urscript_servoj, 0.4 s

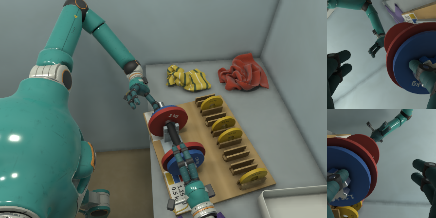R joints 55 51 -28 104 140 -58 -79, 433 -23 180, -20 98 0, -11 -2 99, 100, tips 0 -61 145, 12 56 147, -12 56 146. L joints 29 107 -46 124 28 55 -9, 349 208 153, 19 -98 -1, 68 13 -72, 92, tips 0 53 146, 12 -56 147, -12 -56 146. Torso joints 405. Base. Camera 349 -384 826, 7 65 -76, 99 -12 -1
servoj([0.9650, 0.8848, -0.4830, 1.8144, 2.4383, -1.0100, -1.3864]) # right
rq_move(52) # right
set_thumb([0.000, -0.061, 0.145]) # right
set_index([0.012, 0.056, 0.147]) # right
set_middle([-0.012, 0.056, 0.146]) # right
servoj([0.5142, 1.8663, -0.8038, 2.1624, 0.4958, 0.9660, -0.1500]) # left
rq_move(70) # left
set_thumb([0.000, 0.053, 0.146]) # left
set_index([0.012, -0.056, 0.147]) # left
set_middle([-0.012, -0.056, 0.146]) # left
set_torso([0.405])
set_base([0.000, 0.000, 0.0000])

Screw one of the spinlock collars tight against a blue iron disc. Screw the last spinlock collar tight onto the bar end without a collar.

servoj([1.0304, 0.7905, -0.5260, 1.6101, 2.4215, -1.0763, -1.5105]) # right
rq_move(74) # right
set_thumb([0.000, -0.052, 0.146]) # right
set_index([0.012, 0.057, 0.147]) # right
set_middle([-0.012, 0.056, 0.147]) # right
servoj([0.5780, 1.6843, -0.8298, 2.0135, 0.3448, 0.9465, -0.0085]) # left
set_thumb([0.000, 0.054, 0.146]) # left
set_middle([-0.012, -0.055, 0.147]) # left
set_base([0.001, 0.000, 0.0006])
